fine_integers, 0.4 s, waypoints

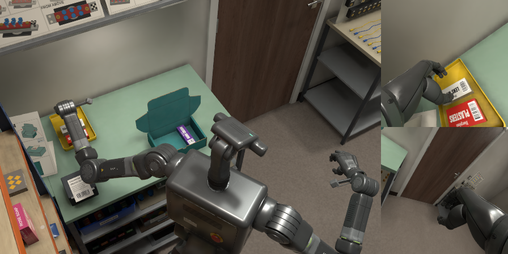R 484 -303 1014, 34 25 -91, 73 54 42, 28, tips 15 26 124, 21 68 125, 4 68 125, -13 69 122, -28 71 109. L 142 844 947, 4 8 -100, -48 -87 -9, 53, tips 15 -13 125, 23 -81 125, 6 -81 125, -10 -40 66, -21 -39 59. Base. Camera -584 -225 2360, 54 31 -78, 52 -86 2
48399,-30305,101418,13023,25810,5715,2772,1515,2554,12405,2068,6826,12510,388,6828,12533,-1251,6860,12154,-2764,7061,10931,14240,84436,94723,-29573,7671,-331,5315,1511,-1254,12462,2323,-8059,12509,597,-8079,12528,-961,-4049,6631,-2117,-3901,5945,0,0,0

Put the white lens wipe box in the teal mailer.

48405,-30307,101417,13028,25813,5728,2699,1529,2551,12407,2065,6832,12508,390,6846,12540,-1248,6807,12151,-2757,7128,10932,14187,83959,88762,-29508,7931,-358,5494,1511,-1154,12462,2321,-8075,12510,597,-8179,12528,-963,-4052,6635,-2159,-3942,5903,-12,-5,-3
